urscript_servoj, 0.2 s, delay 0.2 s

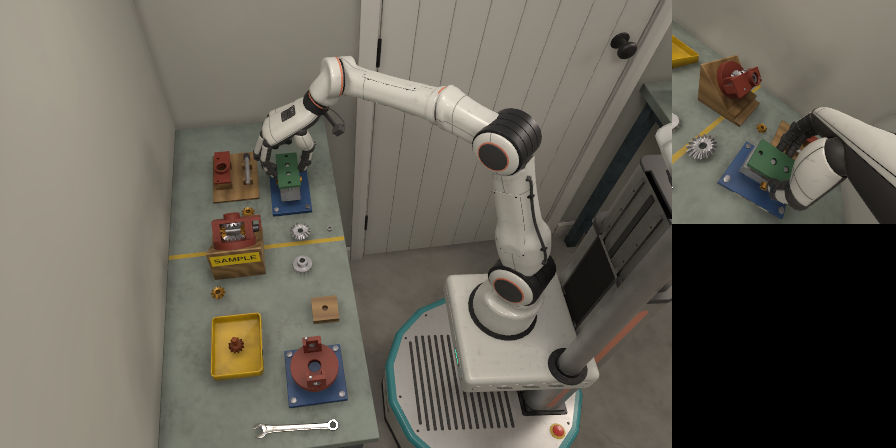R joints 42 16 88 17 64 -80, 595 -327 99, 1 1 -100, 100 10 1, 50, tips 22 30 176, 33 101 178, 9 101 178, -14 61 80, -31 59 72. Torso joints 349. Base. Camera 503 617 1147, -2 -59 -81, -100 4 0
servoj([0.7384, 0.2723, 1.5410, 0.3011, 1.1103, -1.3966])
rq_move(161)
set_thumb([0.022, 0.030, 0.176])
set_index([0.033, 0.101, 0.178])
set_middle([0.009, 0.101, 0.178])
set_ring([-0.014, 0.061, 0.080])
set_little([-0.031, 0.059, 0.072])
set_torso([0.349])
set_base([0.000, 0.000, 0.0000])

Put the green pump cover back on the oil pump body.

servoj([0.7380, 0.2736, 1.5552, 0.3121, 1.0941, -1.4019])
rq_move(189)
set_thumb([0.023, 0.055, 0.171])
set_index([0.033, 0.089, 0.176])
set_middle([0.008, 0.089, 0.174])
set_ring([-0.014, 0.061, 0.079])
set_little([-0.030, 0.059, 0.073])
set_base([0.000, 0.000, 0.0001])
